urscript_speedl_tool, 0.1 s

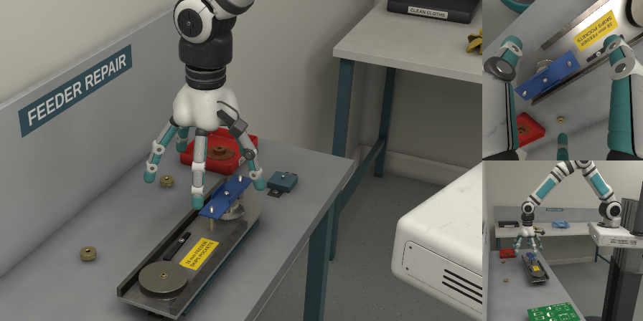R -44 602 1015, 0 100 0, -91 0 41, 158, tips 0 -90 147, 86 -28 146, 52 72 147, -52 72 147, -86 -28 146. Base. Camera 725, 1 50 87, 100 -2 0

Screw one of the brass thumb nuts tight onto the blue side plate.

speedl(in_tool([0.000, 0.000, 0.000, 0.00, 0.00, 0.00]), a=5)
rq_move(0)
set_thumb([0.000, 0.010, -0.004])
set_index([0.000, 0.000, 0.000])
set_middle([0.000, 0.000, 0.000])
set_ring([0.000, 0.000, 0.000])
set_little([0.000, 0.000, 0.000])
set_base([0.000, 0.000, 0.00])
